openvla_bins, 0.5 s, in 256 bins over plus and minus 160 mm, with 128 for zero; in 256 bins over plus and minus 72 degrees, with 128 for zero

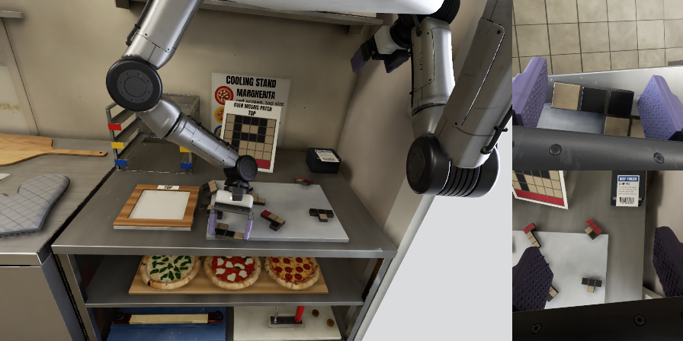R 308 -281 679, -22 23 95, 97 -8 25, 94. L -72 162 686, -16 97 -18, -98 -15 9, 84. Base. Camera 516, 9 -88 -47

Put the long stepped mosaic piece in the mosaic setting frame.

128 128 128 128 128 128 255 129 122 125 128 128 128 174 128 128 128
